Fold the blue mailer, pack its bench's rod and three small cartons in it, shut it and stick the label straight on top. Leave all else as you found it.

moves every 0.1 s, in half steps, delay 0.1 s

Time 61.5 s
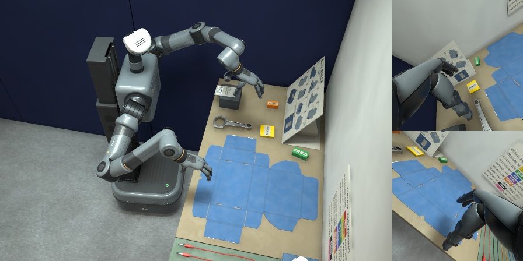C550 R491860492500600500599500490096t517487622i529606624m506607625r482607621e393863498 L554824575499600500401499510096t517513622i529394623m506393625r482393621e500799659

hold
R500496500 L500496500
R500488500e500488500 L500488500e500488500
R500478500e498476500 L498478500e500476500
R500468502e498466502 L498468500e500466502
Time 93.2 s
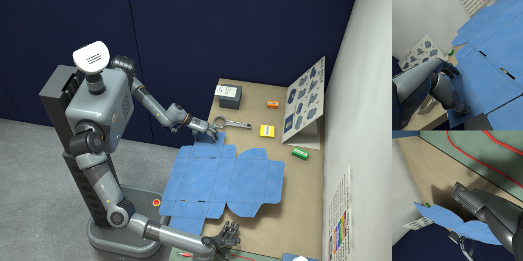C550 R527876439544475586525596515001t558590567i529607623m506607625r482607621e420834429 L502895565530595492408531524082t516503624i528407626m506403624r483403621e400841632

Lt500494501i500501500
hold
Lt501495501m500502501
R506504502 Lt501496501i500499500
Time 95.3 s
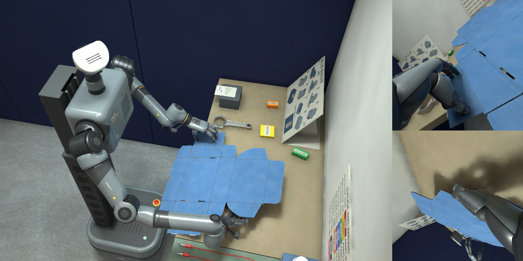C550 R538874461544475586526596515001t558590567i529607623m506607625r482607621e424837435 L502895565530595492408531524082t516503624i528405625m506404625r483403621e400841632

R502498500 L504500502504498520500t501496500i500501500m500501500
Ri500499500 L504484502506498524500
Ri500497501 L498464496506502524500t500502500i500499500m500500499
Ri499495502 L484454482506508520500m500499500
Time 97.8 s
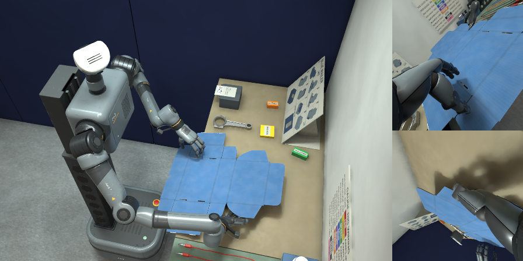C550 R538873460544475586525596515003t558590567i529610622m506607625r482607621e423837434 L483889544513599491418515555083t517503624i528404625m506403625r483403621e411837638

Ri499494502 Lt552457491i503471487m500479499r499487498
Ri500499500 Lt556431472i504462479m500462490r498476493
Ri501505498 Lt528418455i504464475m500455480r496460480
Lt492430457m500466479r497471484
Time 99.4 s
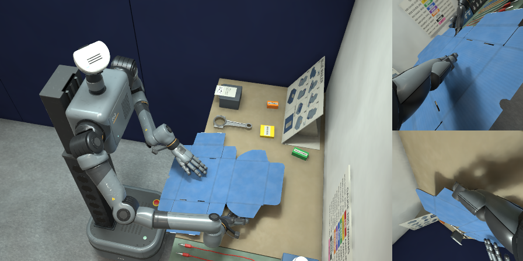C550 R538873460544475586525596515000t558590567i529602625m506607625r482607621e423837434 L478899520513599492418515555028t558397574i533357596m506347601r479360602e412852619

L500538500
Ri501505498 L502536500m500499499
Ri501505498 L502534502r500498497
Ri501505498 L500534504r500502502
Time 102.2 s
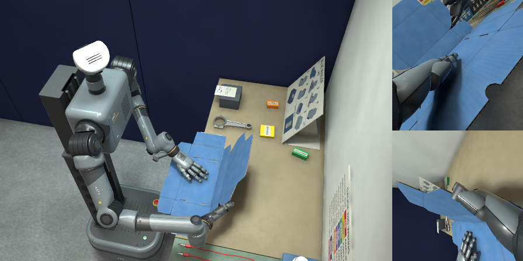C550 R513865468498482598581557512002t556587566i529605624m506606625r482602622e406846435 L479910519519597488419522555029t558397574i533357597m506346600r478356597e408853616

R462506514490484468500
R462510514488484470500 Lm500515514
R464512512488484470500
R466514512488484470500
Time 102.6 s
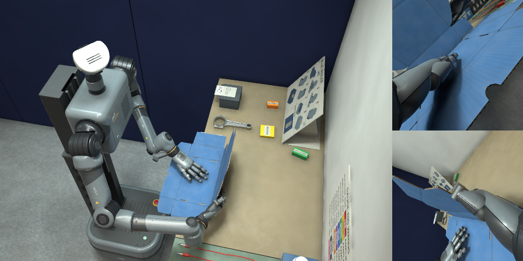C550 R504866471484492598591537517001t555588566i529604624m506606624r482604622e402847436 L479910519519597488419522555028t558397574i533358597m506346600r478356597e408853616

R466518512488484468500 Lm500515514r500503503
R466522514488484468500t504504502m500501500r500504499
R468526512492486468500t503505503r499506499 Lr500502503
R470526508494486468500t500506503r499506499 Lm500515515
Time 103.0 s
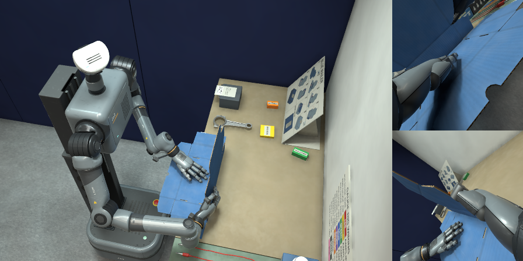C550 R496870473474506596596515525001t556588566i529604624m506607624r482605621e399849438 L479909519519597488419523555028t558397574i533358597m506346600r478356598e408853615

R474526506494486466500t500505503
R476526504494486466500t500502502i500497501m500499501r500499500 Li499505505m500516515r501504504
R476526504494486466500t501498500i499495502m500497501r500497501e506500502 Lm500516515r501505505
R478526504494486466500 Lr501504504
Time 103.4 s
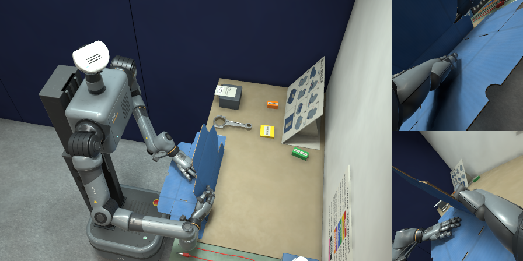C550 R490875474468518593593491534000t558594569i529604624m506609624r482611620e399850440 L479909519519597488419522555028t558397574i533358597m506346600r478356598e408853615

R480526504492486468500t501496498i500499501r500497501 Lm500516515r500502502
R482526504490486468500t500498498i501505498r500498500
R484526504490486466500i501510497m500499500r500498500 Li499504505
R484526504488486466500r500497500 Lr500502502
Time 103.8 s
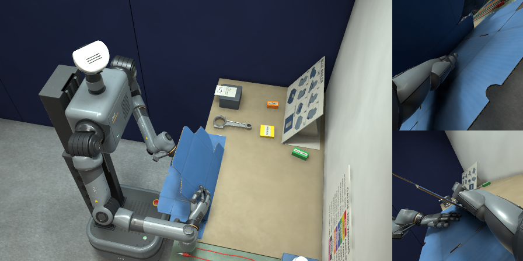C550 R485881474465532588585470544000t559591568i529601625m506606625r482608621e400851441 L479909519519597488419523555028t558397574i533358597m506347601r478356598e408853615

R486526502488486468500i501506498m500500499r500497500 Li499504504m500517515
R488526502488486468500i500498501r500497500
R490528502486486468500i499495502m500501500r500497501 Li499504504
R488528504484488470500i500496501r500497502 Lr500501502
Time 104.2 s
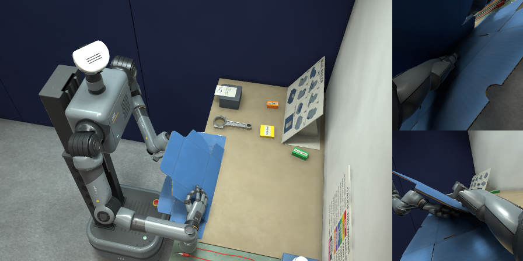C550 R482887474467548582570454555002t558590567i529610622m506607624r482607620e402851442 L479909519519597487419522555028t558397574i533358597m506346600r478356597e408853615

R488530504484490472500m500498502r500495503
R488530504484490476500i499495502m500495503r500495503
R492524506490492488500i499495502 Lm500518516r501504504
R494518506494494500500i499495502m500492503r501492503 Lr501505505
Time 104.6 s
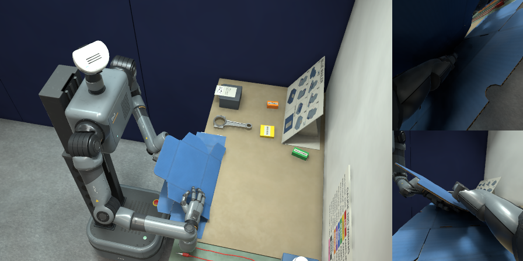C550 R481891474477563574553444564005t558591567i529610622m506613623r482609621e401851442 L479910519519597488419522555028t558397574i533358597m506346600r478355597e408853615

R494516508i499493503m500488503r501490503 Li499503504m500518517r501504504
Ri499491503m500487502r501492502 Lr500501500
Ri499489503r501494501
Ri499491503m500487502r500497500 Li500503503
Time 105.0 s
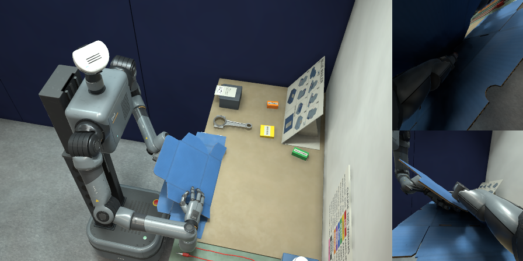C550 R481891474478563574552443564002t558591567i529608623m506610624r482607622e401851442 L479910519519597487420523555028t558397574i533357597m506346601r478356597e408853615

Ri499495502r500499499 Li500502503m500519517r500502502
Rm500487502r500500499
Rr500501499 Lm500520518
Ri499494502m500487502 Lr500502503
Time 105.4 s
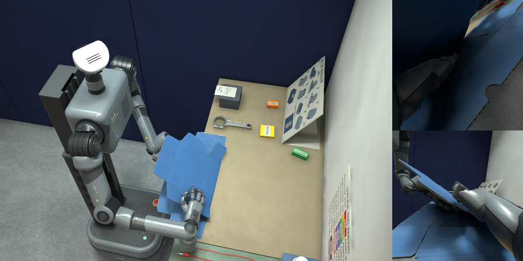C550 R481891474477563574552443564001t558590567i529607623m506609624r482606621e401851442 L479910519519597487420522555029t558397574i533357596m506346600r478356596e408853616

Rr500501500
Ri499493502r500500501 Lm500520518r501503503
Ri499495502 Li500503502r500502502
Rm500488502 Lm500521518
hold
Ri499494502r500498501 Lr500502503
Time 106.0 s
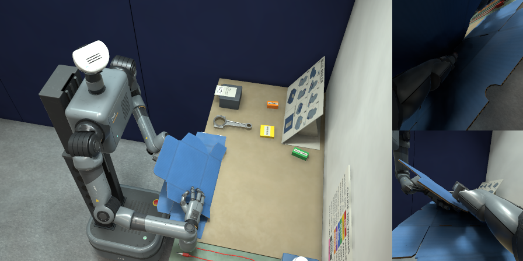C550 R481891474477563574552443564002t558590567i529608623m506609624r482608621e401851442 L479910519519597487420523555028t558397574i533357596m506346600r478356597e408853616

Rr500497501 Li499504504m500521518
Rr500496501
Ri499495502 Li499504504
Rr500496500 Lm500521518
Lr500501501
Ri499494502r500497500
hold
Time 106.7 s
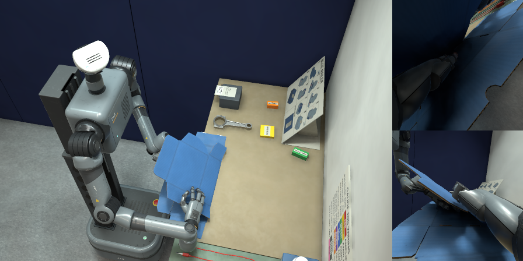C550 R481891474477563574552443564002t558591567i529607623m506609624r482606620e401851442 L479909519519597488420523555027t558397574i533358597m506347601r478356598e408853615

Rr500498501
Ri499495502r500498502
Rr500496503 Li499503504
hold
Ri499494502r500496502 Li499504505m500521519r500501501
Ri499494502r500497501 Li500503503
Rr500498500 Li500502503
Ri499495502r500501499 Lm500521518
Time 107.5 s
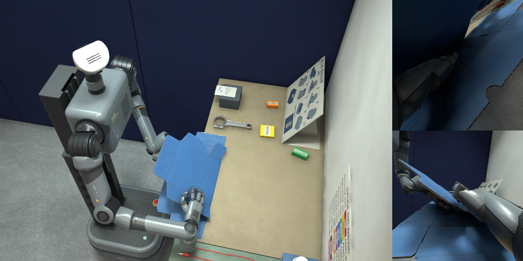C550 R481891474477563574552443564001t558590567i529607623m506609624r482607622e401851442 L479909519519597487420523555028t558397574i533358597m506347601r478356597e408853616

Rr500503498 Lm500520518r500501500
Rr500503497 Li500501502
Ri499494502 Lm500521518
Rr500499500 Li500501501m500522518r500502502
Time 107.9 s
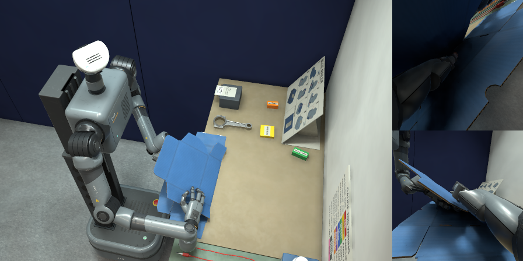C550 R481892474477563574552443564002t558591567i529608623m506609624r482609620e401851442 L479909519519597487420523555028t558397574i533357597m506346601r478356597e408853616

R496508504498498512500i499493502m500488502r500498502 Li500503503r500501502
R502496502504504528500i499492503 Li500501501
R510484500510510542500m500488502r500498501 Li500501501r500501502
R516476498514514548500i500498501 Lr500500501
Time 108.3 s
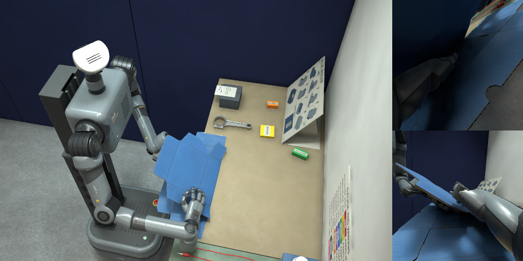C550 R481890474473559576557446562000t558591567i529603624m506607624r482608621e401851442 L479909519519597487420523555027t558397574i533358598m506347602r478357597e408853616

R520470494516516548500i500504499m500493501 Li500501500
R522466492516518548500i501506498m500500501 Li500501500r501500500
R524466490516518548500m500508499 Li500500499
R524466486514518548500m500513498 Li500500499r500499498
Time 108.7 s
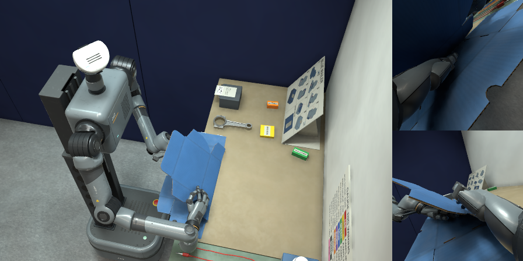C550 R484883474465539585579464549000t558590567i529603624m506599626r482607621e401851442 L479909519519597487420523555027t558397574i533358598m506347602r478356598e408853616

R526466482512518546500m500512497 Li500500498r500500499
R528466476510518546500m500510497e492488476 Li500500498
R528464464510516546500m500499500r500499501 Li500499497
R526462448510516544500m500495501 Li500498496m500521518
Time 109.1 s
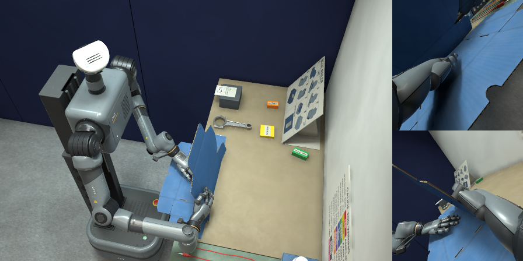C550 R489875471467519592593491535003t558590567i529606624m506614623r482607621e400849439 L479909519519597487420523555027t558397574i533358598m506347601r478356597e408853616

R522462432510516542500m500493502 Li500498495
R516464416510514536500 Li500497494m500521518
R515466406510512530500 Li500497494r500501501
R513468404508512526500m500499500 Li500500499
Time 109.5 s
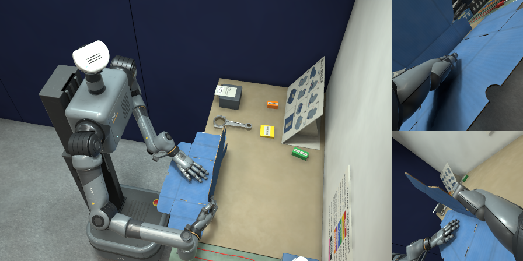C550 R494866457474503596595518525000t558590567i529606624m506608625r482607621e400845432 L479910519519597487420522555029t558397574i533356595m506346600r478356596e408853616

R510474418508510522500 Li500502503m500522519r500501502
R506486456504504512500 Li499504506
Li500502504
Lm500522520
